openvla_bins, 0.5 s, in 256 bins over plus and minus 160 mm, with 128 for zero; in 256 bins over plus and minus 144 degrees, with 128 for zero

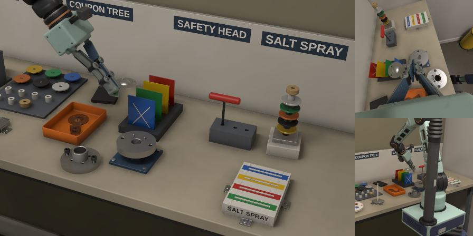R -155 -78 1267, 59 77 25, -30 50 -82, 1. Base. Camera 775, 3 -86 -52

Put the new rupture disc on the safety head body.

146 209 94 128 131 129 0 128 128 128
